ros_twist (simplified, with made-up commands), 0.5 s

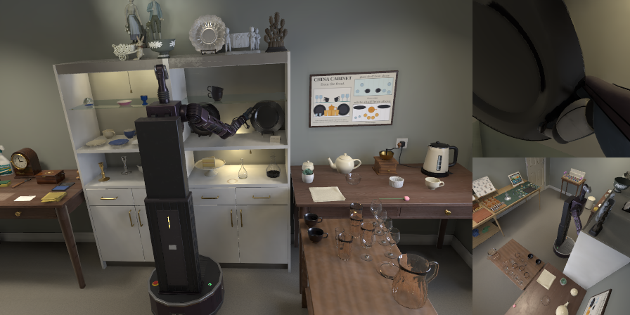R 662 -501 1255, 23 -70 68, 93 -4 -36, 4, tips 14 31 104, 18 49 106, 3 46 106, -10 43 100, -23 42 92. Base. Camera -1801 -606 1790, 93 10 -35, 9 -99 -6

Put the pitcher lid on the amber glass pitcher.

twist: {linear: {x: 0.002, y: 0.063, z: 0.006}, angular: {x: 0.00, y: 0.00, z: 0.00}}
gripper: {position: 0.027}
thumb: {thumb_x: -0.001, thumb_y: -0.020, thumb_z: 0.000}
index: {index_x: 0.000, index_y: 0.015, index_z: -0.002}
middle: {middle_x: 0.000, middle_y: 0.020, middle_z: -0.001}
ring: {ring_x: 0.000, ring_y: 0.026, ring_z: 0.003}
little: {little_x: -0.001, little_y: 0.033, little_z: 0.001}
cmd_vel: {linear: {x: 0.000, y: 0.000}, angular: {z: 0.000}}
